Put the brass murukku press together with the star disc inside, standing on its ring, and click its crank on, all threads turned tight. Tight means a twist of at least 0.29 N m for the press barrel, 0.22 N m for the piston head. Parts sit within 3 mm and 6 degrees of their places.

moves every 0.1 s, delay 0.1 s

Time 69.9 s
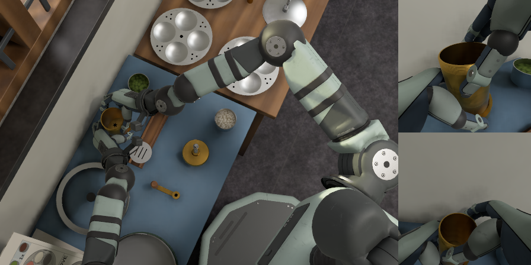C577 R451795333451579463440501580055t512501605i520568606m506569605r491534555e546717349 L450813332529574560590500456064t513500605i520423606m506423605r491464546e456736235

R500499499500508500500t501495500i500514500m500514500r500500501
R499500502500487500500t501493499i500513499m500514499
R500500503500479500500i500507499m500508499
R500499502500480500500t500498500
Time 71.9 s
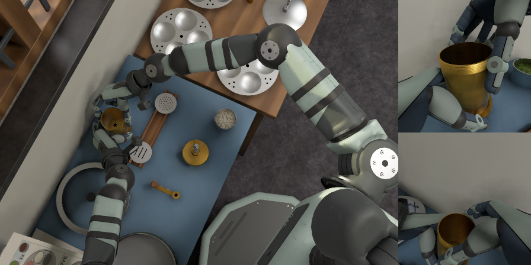C577 R450795333477579443407500537062t513494605i520568605m506569605r491534555e545722350 L450813332529574560590500456064t513500605i520423606m506423605r491464546e456736235

R505500497500550500500t500504500i500511500m500506501
R504500496501543500500i500517500m500517500
R502498496501532500500t500501500i499518499m499520499
R500499499501511500500t500498499i500507499m500510499
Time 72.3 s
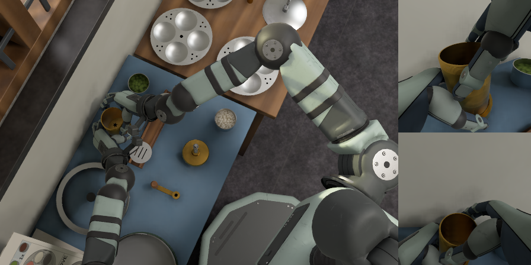C577 R451795333447579468449500586070t513497605i520581606m506579606r491534555e544716347 L450813332529574560590500456064t513500605i520423606m506423605r491464546e456736235

R499501501500488500500t500498500m500501500
R499501504500468500500i500498500e519504517
R498499504500455500500e517509516
R497498503500450500500e505516508
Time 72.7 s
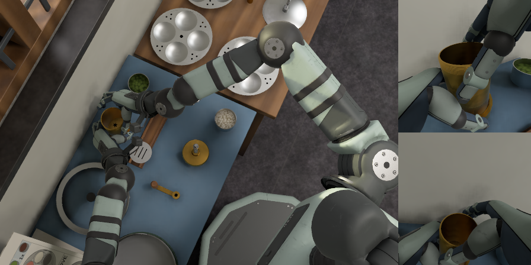C577 R451795333457579457430500571076t513495605i520584605m505584605r491534555e545716348 L450813332529574560590500456064t513500605i520423606m506423605r491464546e456736235

R496498502500451501500
R496499500499456501500t500502500i500496500m500497500
R497499500500464500500t500504500i500494500m500495500
R499498499500474500500t500504500i500494500m500495500
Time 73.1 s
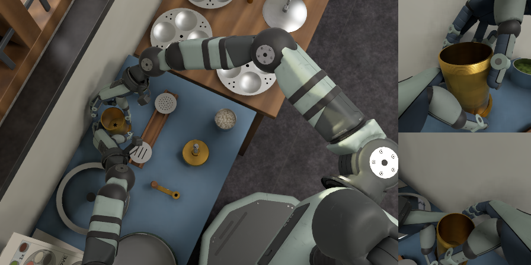C577 R450795333493579439401500511073t513496605i520581605m505582605r491534555e543725348 L450813332529574560590500456064t513500605i520423606m506423605r491464546e456736235

R501498499500487500500t500504500i500494500m500495500
Rt500504500i500493500m500495500
Rt500504500i500494500m500495500
Rt500498500i500494500m500495500
